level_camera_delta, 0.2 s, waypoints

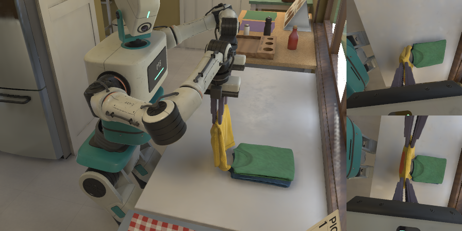R 128 614 948, 4 99 16, 96 0 -27, 7. L 162 614 1074, -5 98 -20, 96 0 -27, 6. Base. Camera 1601, -2 53 85, 100 3 0

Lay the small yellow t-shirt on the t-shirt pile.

R515506495500500500499 L516505496500500500494 B500500500
